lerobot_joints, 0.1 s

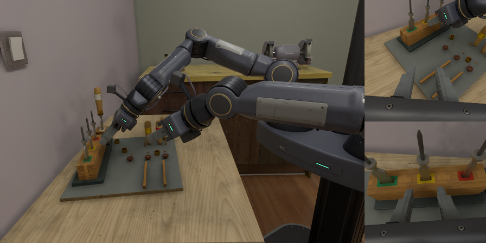R joints 45 54 48 85 67 -42 74, 669 -399 106, 66 -26 -71, -37 -93 0, 36. L joints 15 76 69 82 106 -33 -9, 594 -139 191, 32 -77 -55, -92 -38 0, 31. Torso joints 508. Base. Camera 833 378 436, -48 -80 -35, -85 52 -3
{"right_j1.pos": 44.9, "right_j2.pos": 54.4, "right_j3.pos": 48.3, "right_j4.pos": 84.9, "right_j5.pos": 67.2, "right_j6.pos": -42.4, "right_j7.pos": 73.9, "right_grip.pos": 33, "left_j1.pos": 15.2, "left_j2.pos": 75.7, "left_j3.pos": 68.7, "left_j4.pos": 81.9, "left_j5.pos": 105.9, "left_j6.pos": -32.8, "left_j7.pos": -9.2, "left_grip.pos": 28, "t1.pos": 507.9, "forward.pos": 0.0, "left.pos": 0.0, "turn_left.pos": 0.0}

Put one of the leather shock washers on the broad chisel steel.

{"right_j1.pos": 50.2, "right_j2.pos": 52.3, "right_j3.pos": 50.1, "right_j4.pos": 97.9, "right_j5.pos": 55.7, "right_j6.pos": -44.0, "right_j7.pos": 85.8, "right_grip.pos": 33, "left_j1.pos": 15.3, "left_j2.pos": 75.7, "left_j3.pos": 68.7, "left_j4.pos": 81.9, "left_j5.pos": 105.8, "left_j6.pos": -32.8, "left_j7.pos": -9.1, "left_grip.pos": 28, "t1.pos": 508.6, "forward.pos": -0.1, "left.pos": -0.1, "turn_left.pos": 0.0}
